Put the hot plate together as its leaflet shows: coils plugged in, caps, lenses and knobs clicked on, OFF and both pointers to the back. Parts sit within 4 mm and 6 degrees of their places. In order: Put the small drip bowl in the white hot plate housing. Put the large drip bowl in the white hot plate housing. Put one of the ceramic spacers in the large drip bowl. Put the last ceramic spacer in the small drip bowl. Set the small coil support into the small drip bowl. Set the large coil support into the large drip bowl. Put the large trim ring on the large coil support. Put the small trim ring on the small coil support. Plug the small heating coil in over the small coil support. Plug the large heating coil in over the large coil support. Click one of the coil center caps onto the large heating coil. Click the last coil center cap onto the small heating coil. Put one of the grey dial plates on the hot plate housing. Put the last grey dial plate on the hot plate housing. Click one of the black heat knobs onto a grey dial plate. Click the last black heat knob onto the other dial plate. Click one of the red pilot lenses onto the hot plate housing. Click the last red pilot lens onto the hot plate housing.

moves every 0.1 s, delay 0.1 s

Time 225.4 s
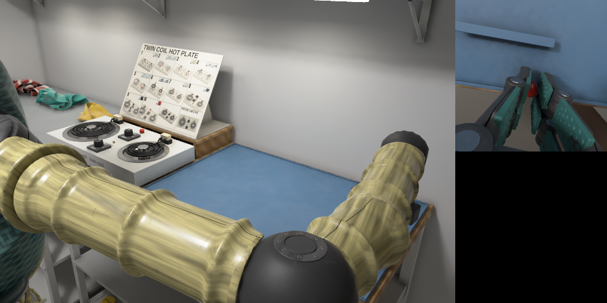C524 R587633425500600500572500569012e519568326

R467480525
R460489530
R457494533
R455495534
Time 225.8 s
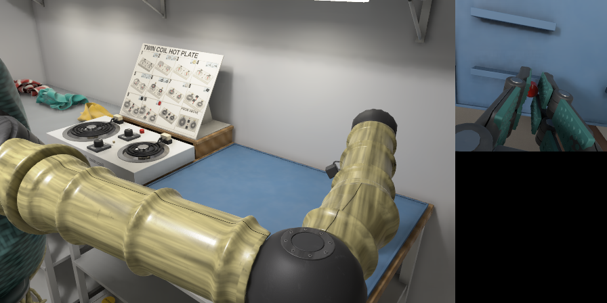C524 R572628437500600500572500569012e520566329

R456496534
R457497533
R457497533e508496514
R458497532
